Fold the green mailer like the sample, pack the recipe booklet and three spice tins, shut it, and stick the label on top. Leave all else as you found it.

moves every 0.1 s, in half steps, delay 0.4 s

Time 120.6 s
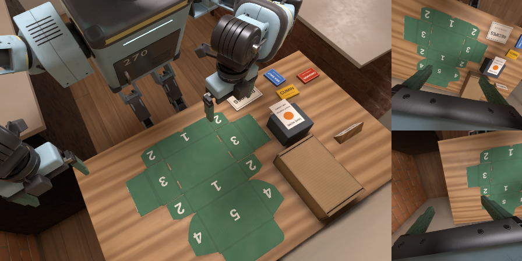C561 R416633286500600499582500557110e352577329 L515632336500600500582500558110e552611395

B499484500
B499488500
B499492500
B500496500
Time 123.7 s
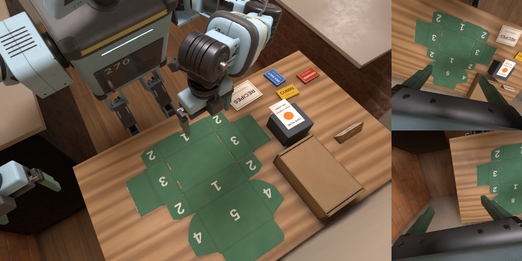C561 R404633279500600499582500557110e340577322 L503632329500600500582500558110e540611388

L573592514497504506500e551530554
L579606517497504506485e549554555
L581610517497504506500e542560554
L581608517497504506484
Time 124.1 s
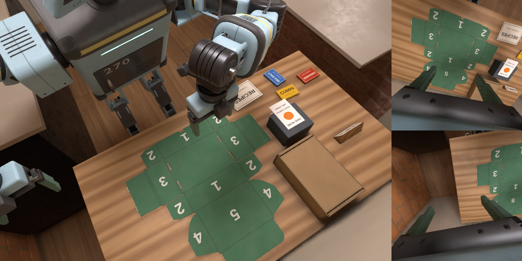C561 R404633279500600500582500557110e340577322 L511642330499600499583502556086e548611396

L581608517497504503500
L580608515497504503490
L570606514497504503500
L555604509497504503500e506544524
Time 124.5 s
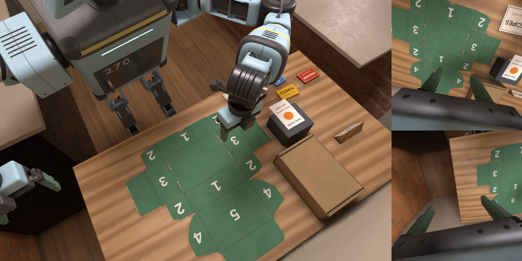C561 R404633279500600499582500557110e340577322 L528665334494600497584506553058e557623408

L534600504e500540511
L516592499e493538498
L504574496
L502552496
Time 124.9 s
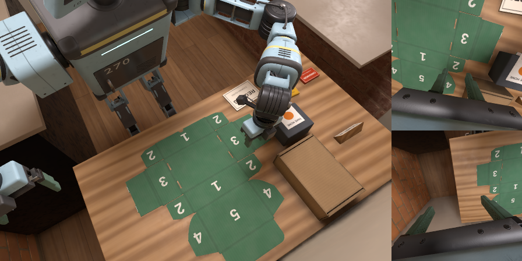C561 R404633279500600499582500557110e340577322 L545691337491599495586510550041e560635416

L501528499
hold
hold
hold
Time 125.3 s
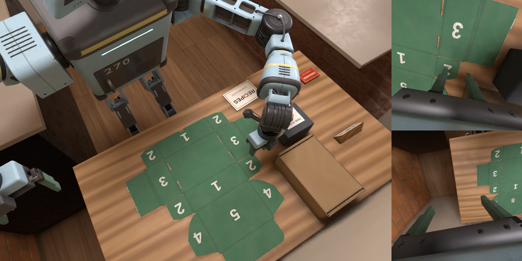C561 R404633279500600499582500557110e340577322 L547706336491599495586510550041e559642415

hold
R499500499499502499500
R496500496499508496500
R492500491497514491500
R489502488495518488500
R489502485495522486500
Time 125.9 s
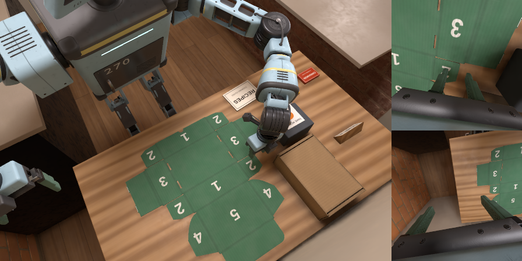C561 R404633279500600499582500557110e340577322 L548709336491599495586510550041e558642415

R489502483495528483500
R488504481495534477500
R489504480497536473500e458536514
R492506480497538470500
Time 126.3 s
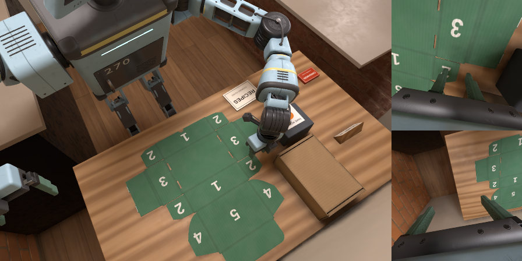C561 R403633277507600496588496547110e335580323 L548708336491599495586510550041e558642415

R498506477500542467500
R504506477501544463500
R512508478504544458500e462570506
R521508478507542455500e467574503
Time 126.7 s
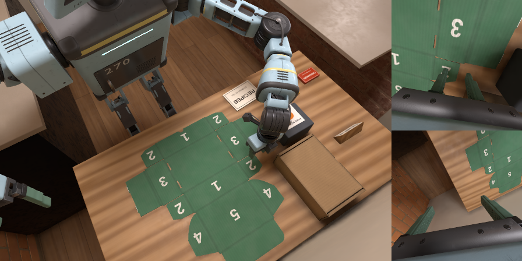C561 R400634273523597490595480524110e326588326 L548709336491599495586510550041e558643415

R529508481511540454500e476580498
R537510484514536454500e485582495
R544512486519528455500e496586487
R551520490520522460500e508592479 Le500502500
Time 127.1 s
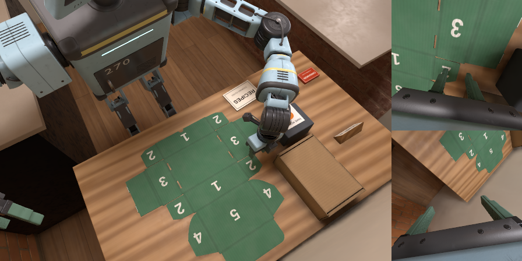C561 R402635268546587480587452492110e318603327 L548708336491599495586510550041e558642415

R557530493519514468500e516590477
R562546499518504478500e534588469
R566560504515492489500e545578463 L500500500
R563578512511484500500e549562465
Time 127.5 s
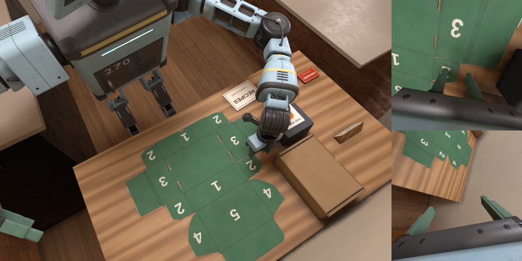C561 R412638265569568476558428463110e316622324 L548708336492599494586510550041e558642415

R563586521507476510500e554552464
R564580528504472516500e558540462
R568578532502470517500e565534461
R571572538498466518500e569528463
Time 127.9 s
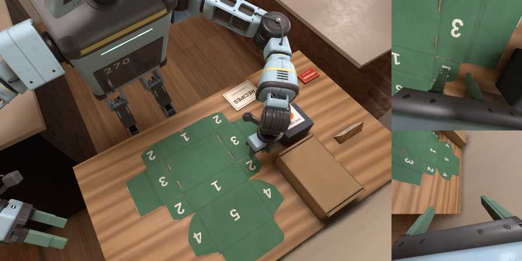C561 R425649265576563485552427456110e325639317 L548709336491599495586510550041e558643415

R571564543496464520500e572520463
R566558545495464521500e573512464
R564550545492464521500e576504467
R558542542489464521500e572496471
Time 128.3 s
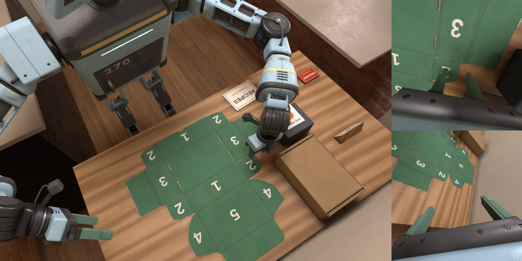C561 R439666272570571503568434468110e339647309 L548708336491599495586510550041e558643415

R551540540488466522500e572490474
R544536535487468521500e569486477
R537528531484468521500e564482481
R530524527485470522500e561480484
